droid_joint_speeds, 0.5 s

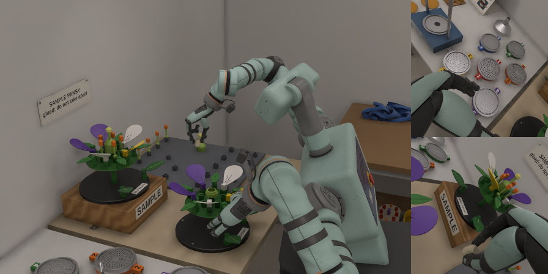R joints 139 80 -83 123 118 -86 84, 514 -125 983, 1 0 -100, 95 32 1, 7, tips 13 25 105, 13 51 106, 6 37 57. L joints 159 147 -77 134 -99 123 -108, 329 352 1038, 36 -80 -48, -52 -60 62, 81, tips 13 10 103, 18 -89 104, 3 -89 105. Torso joints 75. Base. Camera 119 1372 1680, 22 -89 -41, -97 -23 -3

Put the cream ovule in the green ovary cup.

[-0.06, -0.57, 0.19, 0.08, -0.13, 0.29, -0.11, 1.00, 0.000, 0.000, 0.000, 0.000, 0.000, 0.000, 0.000, 0.000, 0.000, 0.00, 0.00, 0.00, 0.00, 0.00, 0.00, 0.00, 0.00, 0.000, 0.000, 0.000, 0.000, 0.000, 0.000, 0.000, 0.000, 0.000, 0.000, 0.000, 0.000, 0.000]
